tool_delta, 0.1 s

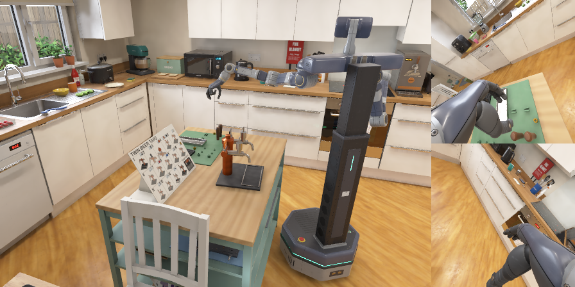R 1067 622 2050, 0 100 0, -21 0 98, 96, tips 15 -12 123, 21 106 124, 4 106 125, -13 107 122, -28 104 102. L -12 579 2054, 0 100 0, 100 0 4, 43, tips 14 -18 124, 24 -76 125, 7 -76 126, -10 -40 66, -21 -39 60. Base. Camera 877, 0 42 91, 100 0 0

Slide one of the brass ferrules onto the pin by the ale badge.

R500500500500500500500 L501499533500500500501t500501500i500500500m500500500r500500499l500500500 B500500500
